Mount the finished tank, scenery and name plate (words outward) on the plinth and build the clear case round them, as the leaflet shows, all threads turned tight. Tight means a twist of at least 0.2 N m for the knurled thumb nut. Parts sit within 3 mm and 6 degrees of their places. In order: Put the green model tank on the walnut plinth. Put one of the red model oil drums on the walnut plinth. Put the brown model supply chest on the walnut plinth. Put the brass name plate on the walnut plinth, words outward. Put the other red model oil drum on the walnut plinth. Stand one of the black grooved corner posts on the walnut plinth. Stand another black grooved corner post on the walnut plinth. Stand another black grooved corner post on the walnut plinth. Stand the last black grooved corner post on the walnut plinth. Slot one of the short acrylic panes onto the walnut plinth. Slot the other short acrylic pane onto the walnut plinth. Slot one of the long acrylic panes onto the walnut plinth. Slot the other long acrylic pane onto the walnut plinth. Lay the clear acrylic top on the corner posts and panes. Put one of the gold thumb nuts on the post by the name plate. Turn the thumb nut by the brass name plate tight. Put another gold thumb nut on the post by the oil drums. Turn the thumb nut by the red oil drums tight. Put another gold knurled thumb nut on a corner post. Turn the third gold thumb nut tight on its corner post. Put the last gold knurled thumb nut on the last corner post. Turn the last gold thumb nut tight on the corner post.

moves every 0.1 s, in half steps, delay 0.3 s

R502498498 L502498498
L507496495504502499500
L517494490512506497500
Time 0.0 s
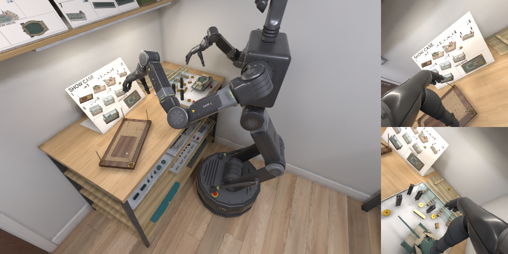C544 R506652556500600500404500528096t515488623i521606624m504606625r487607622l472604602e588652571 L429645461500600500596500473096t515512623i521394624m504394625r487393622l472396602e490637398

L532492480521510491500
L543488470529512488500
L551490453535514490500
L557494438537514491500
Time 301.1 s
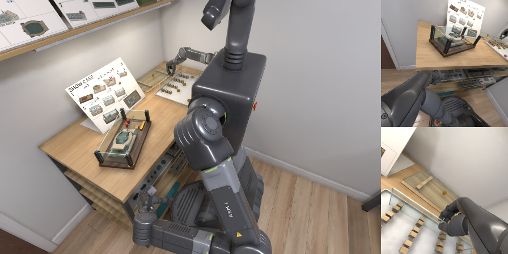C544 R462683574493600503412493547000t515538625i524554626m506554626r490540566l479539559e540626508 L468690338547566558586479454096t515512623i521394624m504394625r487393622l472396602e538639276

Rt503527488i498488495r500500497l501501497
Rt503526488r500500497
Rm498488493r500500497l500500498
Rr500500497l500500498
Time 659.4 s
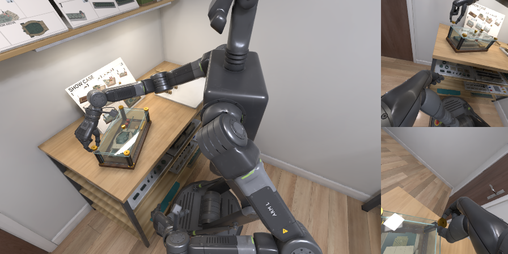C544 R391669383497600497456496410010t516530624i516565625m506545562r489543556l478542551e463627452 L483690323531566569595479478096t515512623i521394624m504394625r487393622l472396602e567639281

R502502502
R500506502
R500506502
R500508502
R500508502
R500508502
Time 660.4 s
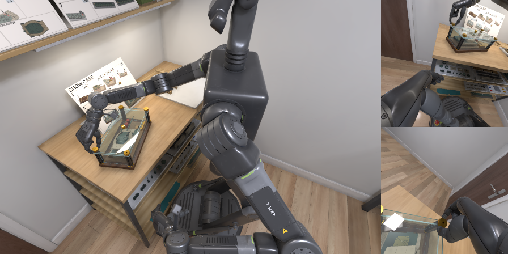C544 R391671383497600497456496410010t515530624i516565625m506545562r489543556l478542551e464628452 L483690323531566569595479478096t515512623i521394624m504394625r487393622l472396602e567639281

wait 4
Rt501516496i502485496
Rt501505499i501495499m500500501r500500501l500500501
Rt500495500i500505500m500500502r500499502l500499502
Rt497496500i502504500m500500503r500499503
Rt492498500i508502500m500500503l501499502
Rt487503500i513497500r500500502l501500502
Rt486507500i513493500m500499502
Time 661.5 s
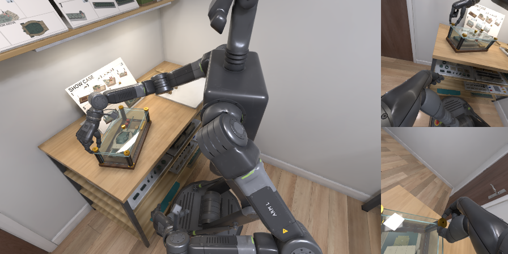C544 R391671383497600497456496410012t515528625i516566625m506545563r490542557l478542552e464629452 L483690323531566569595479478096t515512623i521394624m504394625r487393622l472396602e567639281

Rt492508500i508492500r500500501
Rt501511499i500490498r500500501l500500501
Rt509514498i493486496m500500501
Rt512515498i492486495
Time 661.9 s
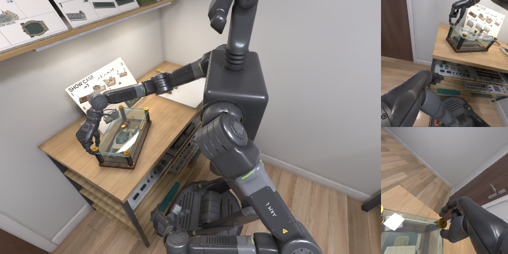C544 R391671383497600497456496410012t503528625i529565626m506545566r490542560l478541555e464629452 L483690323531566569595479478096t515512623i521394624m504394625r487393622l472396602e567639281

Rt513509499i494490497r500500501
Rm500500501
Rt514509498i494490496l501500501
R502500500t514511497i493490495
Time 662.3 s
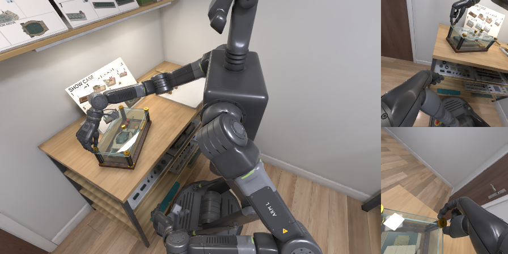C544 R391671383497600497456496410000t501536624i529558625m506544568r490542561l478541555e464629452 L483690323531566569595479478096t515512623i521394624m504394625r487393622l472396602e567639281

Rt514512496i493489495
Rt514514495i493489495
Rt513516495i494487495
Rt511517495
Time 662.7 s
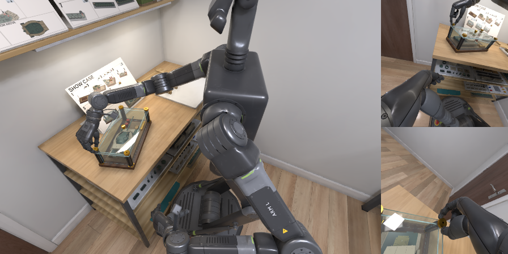C544 R392671383497600497456496410006t506531625i525561625m506544568r490542562l479541556e464629452 L483690323531566569595479478096t515512623i521394624m504394625r487393622l472396602e567639281

hold
Rt503499499i499502500
Rt502496499i499505500
Rt500496500i500505500
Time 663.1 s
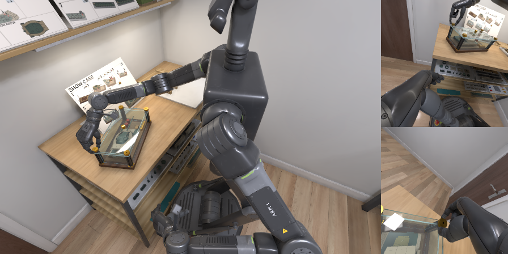C544 R391671382497600497456496410010t514529625i516564625m506544568r490542562l479541556e464629452 L483690323531566569595479478096t515512623i521394624m504394625r487393622l472396602e567639281

Rt494498500i505503500
Rt487502500i511498500
Rt484506500i515494500
Rt488509500i511492500
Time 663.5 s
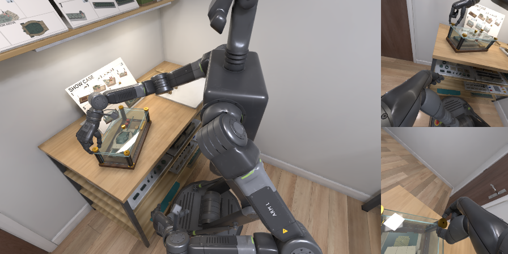C544 R392671382497600497456496410015t517526624i515568625m506545569r490542562l479541556e464629452 L483690323531566569595479478096t515512623i521394624m504394625r487393622l472396602e567639281

Rt497510500i504491499
Rt507513499i496488497
Rt512515497i492485495
Rt514510499i494490497
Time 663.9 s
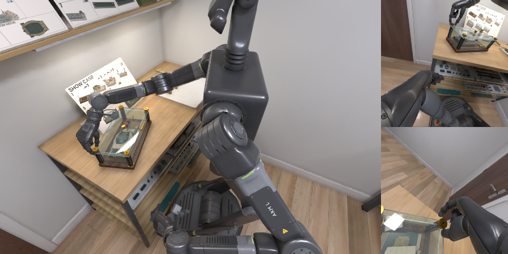C544 R392671382497600497456496410009t500530625i530564626m506544569r490542562l479541556e464629452 L483690323531566569595479478096t515512623i521394624m504394625r487393622l472396602e567639281

Rt513509499i494491497
Rt513510498i494491496
Rt514512497
Rt514513496i494490495
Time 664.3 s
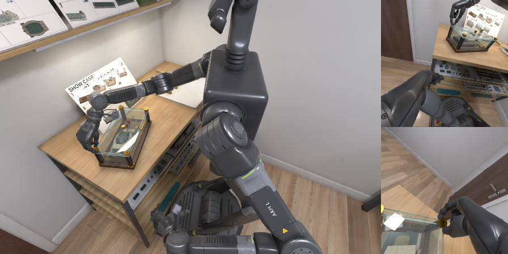C544 R392672383497600497456496410001t502535625i528558625m506544569r490542562l479541556e464629452 L483690323531566569595479478096t515512623i521394624m504394625r487393622l472396602e567639281

Rt514515495i494489495
Ri494488495m500500501
Rt511517494i495486495
Rt509517494
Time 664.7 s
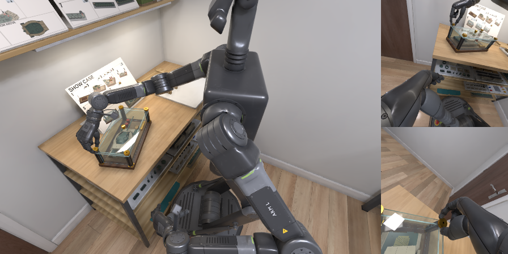C544 R392671383497600497456496410007t507531625i525561625m506544569r490542562l479541556e464629452 L483690323531566569595479478096t515512623i521394624m504394625r487393622l472396602e567639281

Rt503500499i497501500
Rt501497499i499504500
Rt501496500i500505500
Rt497498500i503504500
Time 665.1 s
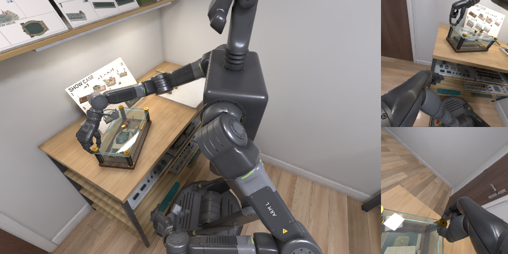C544 R391672382497600497456496410010t515529625i515564625m506544569r490542562l479541556e464629452 L483690323531566569595479478096t515512623i521394624m504394625r487393622l472396602e567639281

Rt490500500i509501500
Rt485505500i514496500
Rt485508500i514493500
Rt493509500i507491500
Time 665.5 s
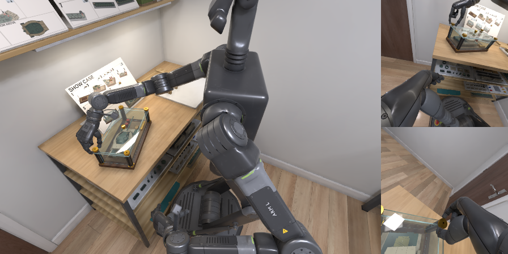C544 R392671382497600497456496410016t516525625i516569625m506545569r490542562l479541556e464629452 L483690323531566569595479478096t515512623i521394624m504394625r487393622l472396602e567639281

Rt503512499i499489498
Rt511515498i493485496
Rt512515497i492486495
Rt513510499i494491497
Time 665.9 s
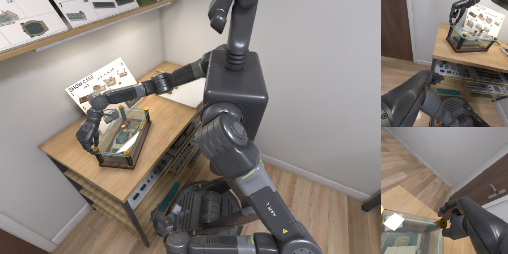C544 R392671382497600497456496410007t499532625i531563626m506545569r490542562l479541556e464629452 L483690323531566569595479478096t515512623i521394624m504394625r487393622l472396602e567639281

Rt513509498i494491496
Rt514510498i494491496
Rt514512496i494490495
Rt514514496i494490495
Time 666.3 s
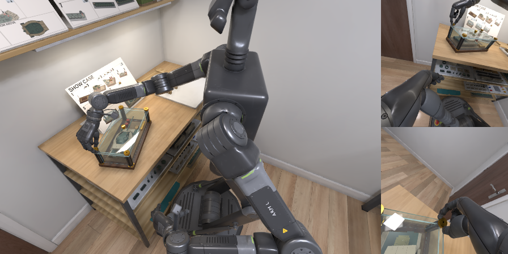C544 R392672383497600497456496410001t502535625i528558625m506545569r490542562l479541556e464629452 L483690323531566569595479478096t515512623i521394624m504394625r487393622l472396602e567639281

Rt513515495i494488495
Rt512516495i494487495
hold
Rt508518494
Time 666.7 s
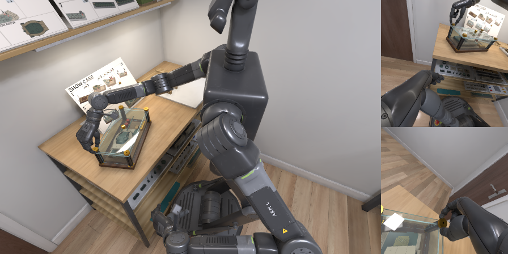C544 R391672382497600497456496410008t508530625i523561625m506545569r490542562l479541556e464629452 L483690323531566569595479478096t515512623i521394624m504394625r487393622l472396602e567639281

Rt502499499i499503500
Rt501496499i499506500
Rt499496500i501505500
Rt493498500i507502500
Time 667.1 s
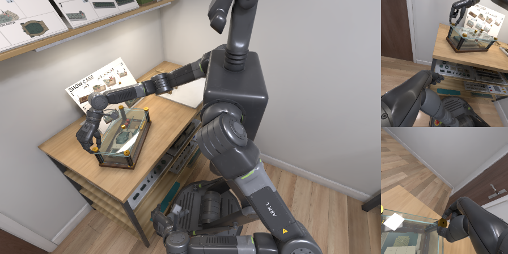C544 R391672382497600497456496410010t516529625i515564625m506545569r490542562l479541556e464629452 L483690323531566569595479478096t515512623i521394624m504394625r487393622l472396602e567639281

Rt487503500i513497500
Rt484507500i515493500
Rt489509500i510492500
Rt498510500i501491499
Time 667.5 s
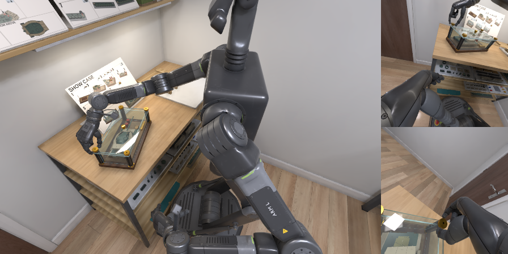C544 R392671382497600497456496410017t515525625i517569625m506545569r490542562l479541556e464629452 L483690323531566569595479478096t515512623i521394624m504394625r487393622l472396602e567639281

Rt508514499i494487497
Rt512515497i492485495
Rt513510499i494490497
Rt513510498
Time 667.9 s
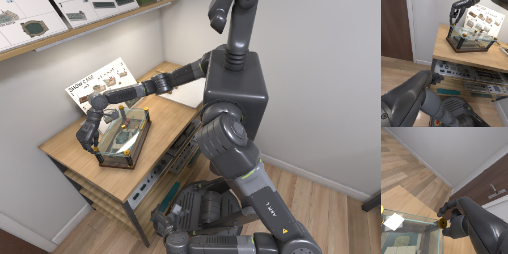C544 R392671383497600497456496410003t500534625i530559625m506545569r490542562l479541556e464629452 L483690323531566569595479478096t515512623i521394624m504394625r487393622l472396602e567639281

Rt514510498i494491496
Rt514512497i494490495
Rt514513496i494490495
R500500502t514515495i494489495
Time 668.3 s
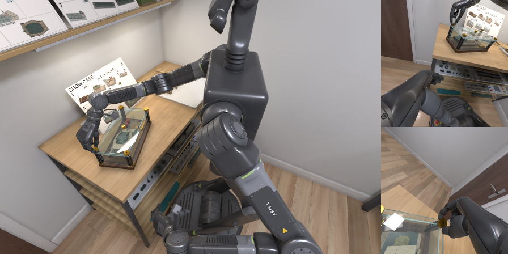C544 R392671383497600497456496410003t503533625i527558625m506545569r490542562l479541556e464629452 L483690323531566569595479478096t515512623i521394624m504394625r487393622l472396602e567639281

Ri495488495
Rt511517494i495486495
hold
Rt503500499i497502500
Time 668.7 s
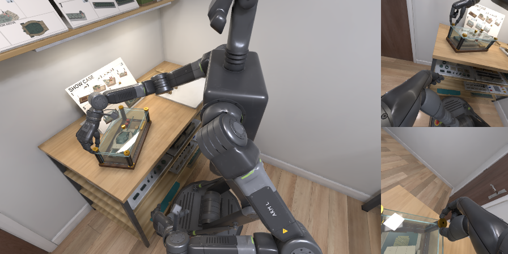C544 R391672383497600497456496410008t509530625i522562625m506545569r490542562l479541556e464629452 L483690323531566569595479478096t515512623i521394624m504394625r487393622l472396602e567639281

Rt501497500i499505500
Rt500496500
Rt496498500i504503500
Rt489501500i511499500
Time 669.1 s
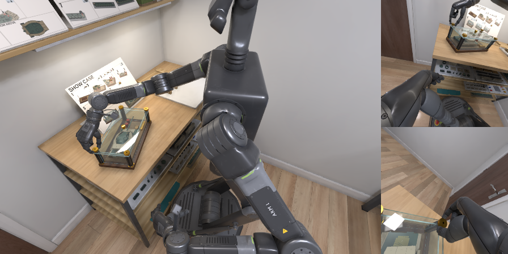C544 R391672382497600497456496410011t516529625i515565625m506545569r490542562l479541556e464629452 L483690323531566569595479478096t515512623i521394624m504394625r487393622l472396602e567639281

Rt484505500i515495500
Rt486508500i513493500
Rt494509499i505492499
Rt505513499i497488498
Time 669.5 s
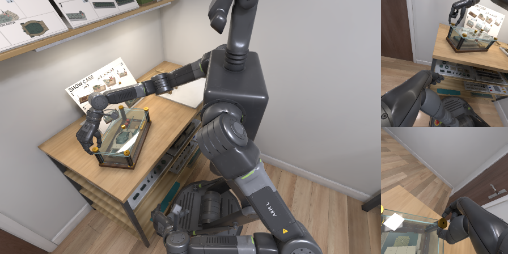C544 R392672382497600497456496410016t512526625i519569626m506545569r490542562l479541556e464629452 L483690323531566569595479478096t515512623i521394624m504394625r487393622l472396602e567639281

Rt511515498i492485496
Rt514510499i493489497
hold
Rt514510498i495490496
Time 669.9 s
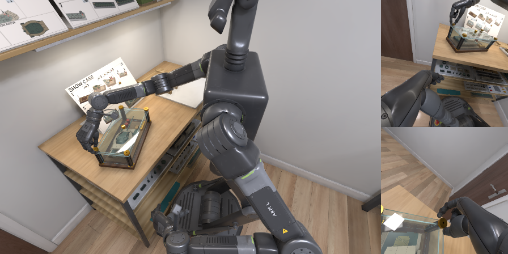C544 R391672383497600497456496410001t501535625i529558625m506545569r490542562l479541556e464629452 L483690323531566569595479478096t515512623i521394624m504394625r487393622l472396602e567639281

Rt513512497i494490495
Rt514513496
Rt514514495i494489494
Rt513515495i494488495
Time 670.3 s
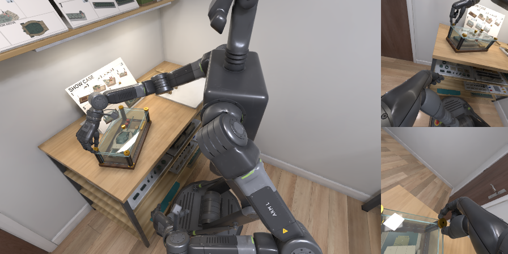C544 R391672383497600497456496410004t504533625i527559626m506545569r490542562l479541556e464629452 L483690323531566569595479478096t515512623i521394624m504394625r487393622l472396602e567639281

Rt512516495
hold
Rt504501499i497501500
Rt503498499i498503500
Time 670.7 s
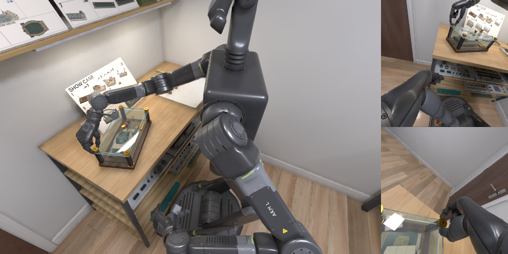C544 R391672383497600497456496410010t512529625i519564625m506545569r490542562l479541556e464629452 L483690323531566569595479478096t515512623i521394624m504394625r487393622l472396602e567639281

Rt502496499i498505500
Rt498497500i501504500
Rt491499500i507501500
Rt485504500i513496500
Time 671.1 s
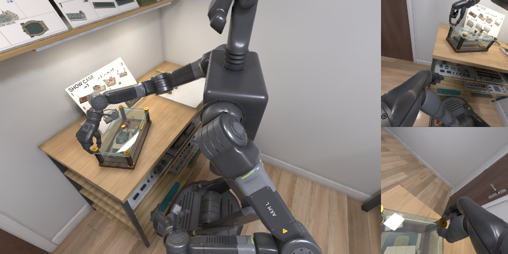C544 R392672382497600497456496410012t516528625i516566625m506545569r490542562l479541556e464629452 L483690323531566569595479478096t515512623i521394624m504394625r487393622l472396602e567639281

Rt485508500i515493500
Rt491509500i509492500
Rt501511499i500490498
Rt509514498i493486496
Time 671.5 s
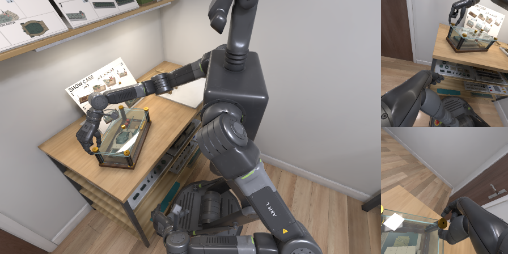C544 R392672382497600497456496410015t508526624i522568626m506545569r490542562l479541556e464629452 L483690323531566569595479478096t515512623i521394624m504394625r487393622l472396602e567639281

Rt512515498i492485495
Rt513510499i494490497
Rt514509499
Rt514510498i494491496
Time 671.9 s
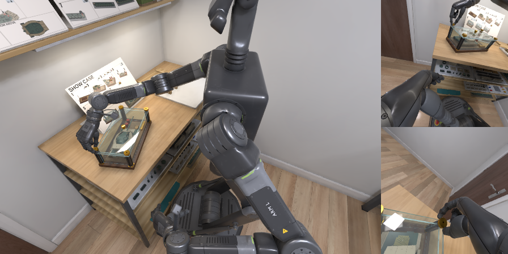C544 R391672383497600497456496410001t501535624i529558625m506545569r490542562l479541556e464629452 L483690323531566569595479478096t515512623i521394624m504394625r487393622l472396602e567639281

Rt514512497i494490495
Rt514513496i494489495
Rt514515495i494488495
Ri495487495
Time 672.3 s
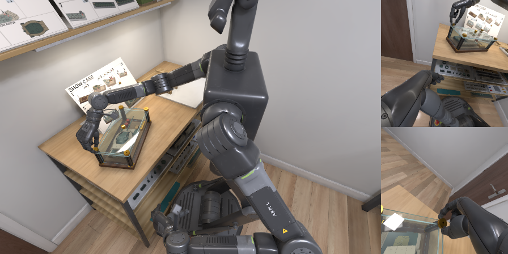C544 R391672383497600497456496410004t504532625i527559626m506545569r490542562l479541556e464629452 L483690323531566569595479478096t515512623i521394624m504394625r487393622l472396602e567639281

Rt511517494i496486495
hold
Rt504499499i497502500
Rt502496500i498505500
